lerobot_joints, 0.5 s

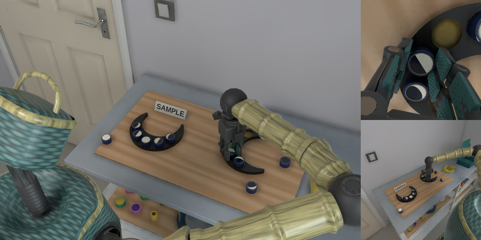R joints 116 54 66 117 101 81 7, 653 -238 42, 1 -1 -100, 79 -62 1, 34. Torso joints 465. Camera -242 -537 1090, 63 35 -69, 45 -89 -4
{"j1.pos": 115.9, "j2.pos": 54.3, "j3.pos": 65.6, "j4.pos": 117.2, "j5.pos": 101.3, "j6.pos": 80.8, "j7.pos": 7.1, "grip.pos": 31, "t1.pos": 464.9}

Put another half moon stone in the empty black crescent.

{"j1.pos": 115.8, "j2.pos": 54.3, "j3.pos": 65.6, "j4.pos": 117.2, "j5.pos": 101.3, "j6.pos": 80.7, "j7.pos": 7.1, "grip.pos": 53, "t1.pos": 464.7}
